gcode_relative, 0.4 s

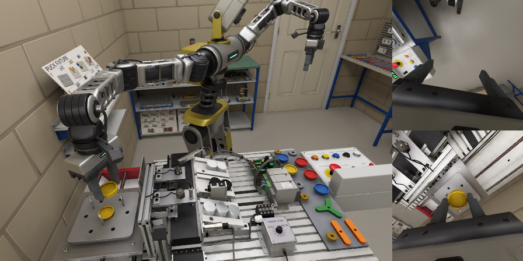R 120 -746 1091, 0 1 -100, 13 -99 0, 45. L 396 244 1162, 0 0 -100, 0 100 0, 110. Base. Camera 520 -954 1485, -47 71 -53, 85 53 -4

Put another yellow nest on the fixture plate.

T1 G91 G1 X-11.9 Y-13.8 Z-83.4 A0.0 B0.1 C-0.6 S36.0
